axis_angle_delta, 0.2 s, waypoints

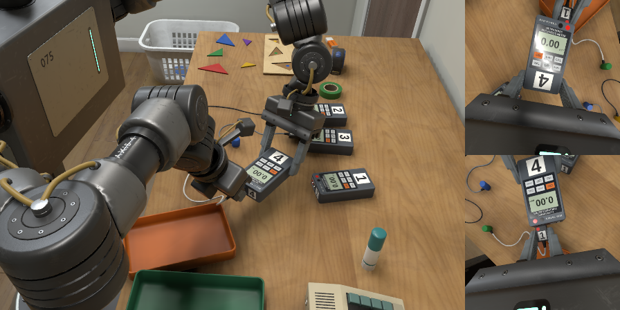R 469 -74 94, 21 43 -88, 90 -43 0, 21. L 534 32 93, -16 -34 -93, -90 43 0, 65. Camera 620 -625 686, -20 72 -66, 96 27 0

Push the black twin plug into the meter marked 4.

right position: -0.1 -0.1 0.1; rotation: 0.88 -0.47 0.03 0.4; gripper: 0.0
left position: -0.2 -0.4 0.2; rotation: -0.66 0.38 -0.64 0.7; gripper: 5.5
